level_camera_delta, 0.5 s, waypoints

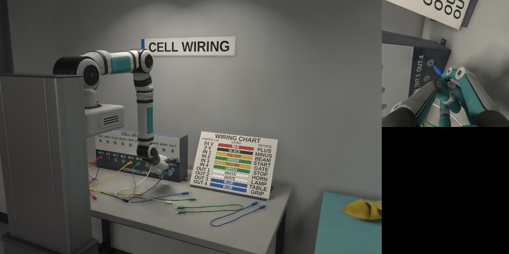R -122 569 1564, 32 67 67, -76 60 -23, 16, tips 0 28 99, 6 -5 142, -7 -11 122, -5 4 142, -26 -8 109. Base. Camera 643, 0 20 98, 100 -1 0

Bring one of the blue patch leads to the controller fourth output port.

R501500501501500499499t500499501i494504495m498498497r506495495l500500500 B500500500
